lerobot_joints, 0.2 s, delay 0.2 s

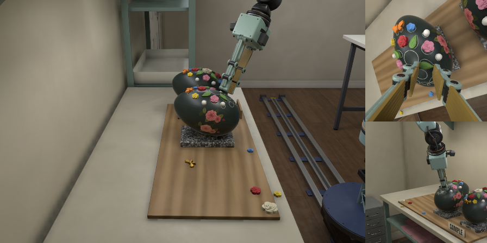R joints -17 32 109 51 15 7, 844 315 1069, 39 33 -86, -49 -71 -49, 33. Torso joints 149. Base. Camera 966 1412 1446, 3 -90 -43, -100 -3 -1
{"j1.pos": -16.7, "j2.pos": 32.4, "j3.pos": 109.4, "j4.pos": 50.6, "j5.pos": 15.0, "j6.pos": 6.7, "grip.pos": 19, "t1.pos": 149.4, "forward.pos": 0.0, "left.pos": 0.0, "turn_left.pos": 0.0}

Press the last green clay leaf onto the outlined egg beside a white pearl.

{"j1.pos": -16.1, "j2.pos": 32.0, "j3.pos": 112.5, "j4.pos": 77.1, "j5.pos": 13.0, "j6.pos": -8.9, "grip.pos": 16, "t1.pos": 149.3, "forward.pos": 0.0, "left.pos": 0.0, "turn_left.pos": 0.0}
